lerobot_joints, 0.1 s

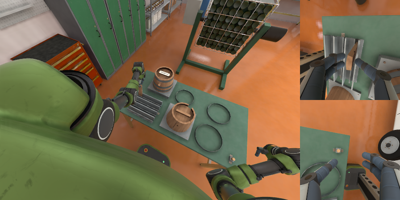R joints 43 13 99 15 -92 120, 427 -575 265, -23 -26 -94, -93 -24 30, 59, tips 0 -39 145, 12 37 146, -12 37 146. L joints 23 37 49 7 -68 158, 618 451 184, -35 -1 -94, 93 4 -35, 24, tips 0 21 145, 12 -20 146, -12 -20 147. Torso joints 784. Base. Camera 93 33 1003, 44 25 -86, 50 -87 0
{"right_j1.pos": 43.3, "right_j2.pos": 13.4, "right_j3.pos": 99.1, "right_j4.pos": 14.5, "right_j5.pos": -91.9, "right_j6.pos": 120.0, "right_grip.pos": 47, "right_thumb_x.pos": 0.0, "right_thumb_y.pos": -38.7, "right_thumb_z.pos": 145.1, "right_index_x.pos": 11.5, "right_index_y.pos": 37.2, "right_index_z.pos": 146.4, "right_middle_x.pos": -11.5, "right_middle_y.pos": 37.2, "right_middle_z.pos": 146.4, "left_j1.pos": 22.9, "left_j2.pos": 36.9, "left_j3.pos": 49.4, "left_j4.pos": 7.3, "left_j5.pos": -68.2, "left_j6.pos": 157.7, "left_grip.pos": 19, "left_thumb_x.pos": 0.0, "left_thumb_y.pos": 20.8, "left_thumb_z.pos": 145.4, "left_index_x.pos": 11.5, "left_index_y.pos": -19.9, "left_index_z.pos": 146.5, "left_middle_x.pos": -11.5, "left_middle_y.pos": -19.8, "left_middle_z.pos": 146.9, "t1.pos": 783.9, "forward.pos": 0.0, "left.pos": 0.0, "turn_left.pos": 0.0}

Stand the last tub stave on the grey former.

{"right_j1.pos": 43.3, "right_j2.pos": 13.4, "right_j3.pos": 99.1, "right_j4.pos": 14.5, "right_j5.pos": -91.9, "right_j6.pos": 120.0, "right_grip.pos": 47, "right_thumb_x.pos": 0.0, "right_thumb_y.pos": -38.6, "right_thumb_z.pos": 144.9, "right_index_x.pos": 11.5, "right_index_y.pos": 37.5, "right_index_z.pos": 146.4, "right_middle_x.pos": -11.5, "right_middle_y.pos": 37.5, "right_middle_z.pos": 146.4, "left_j1.pos": 22.8, "left_j2.pos": 36.7, "left_j3.pos": 49.7, "left_j4.pos": 7.3, "left_j5.pos": -68.2, "left_j6.pos": 157.7, "left_grip.pos": 19, "left_thumb_x.pos": 0.0, "left_thumb_y.pos": 20.9, "left_thumb_z.pos": 145.4, "left_index_x.pos": 11.5, "left_index_y.pos": -20.0, "left_index_z.pos": 146.4, "left_middle_x.pos": -11.5, "left_middle_y.pos": -19.5, "left_middle_z.pos": 146.8, "t1.pos": 783.9, "forward.pos": -0.1, "left.pos": -0.2, "turn_left.pos": 0.0}
